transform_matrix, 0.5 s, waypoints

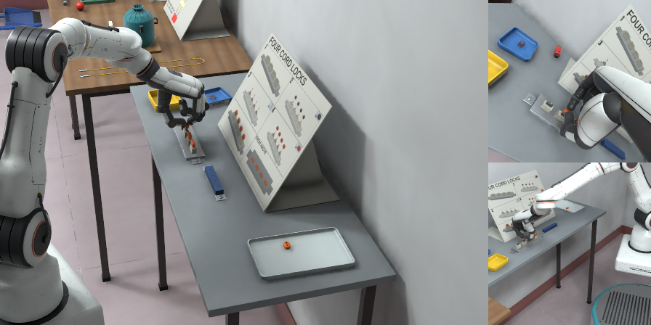R 640 294 40, 4 -14 -99, 94 -32 9, 0, tips 24 55 154, 26 79 157, 9 63 94, -14 60 84, -31 58 76. Base. Camera -268 -1226 1077, 49 68 -55, 82 -58 1
matrix: 0.325 0.945 0.044 0.640 0.939 -0.316 -0.138 0.294 -0.116 0.086 -0.989 0.040; gripper: 0.000; thumb: 0.024 0.055 0.154; index: 0.026 0.079 0.157; middle: 0.009 0.063 0.094; ring: -0.014 0.060 0.084; little: -0.031 0.058 0.076
base: 0.000 0.000 0.000

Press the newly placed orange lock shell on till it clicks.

matrix: 0.317 0.948 0.036 0.639 0.923 -0.300 -0.241 0.297 -0.218 0.110 -0.970 0.041; thumb: 0.024 0.058 0.154; index: 0.027 0.077 0.155; ring: -0.014 0.059 0.084; little: -0.030 0.057 0.077
